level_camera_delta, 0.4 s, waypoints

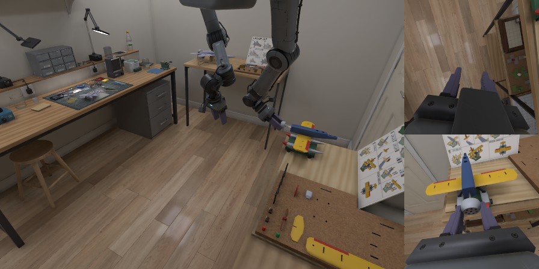R 417 601 1017, 74 53 -42, -49 0 -87, 40. L 96 543 972, 28 94 21, 60 0 -80, 48. Base. Camera 1534, 1 55 84, 100 -1 0

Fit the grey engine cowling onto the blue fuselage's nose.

R504499497500500500490 L500500500 B500500500
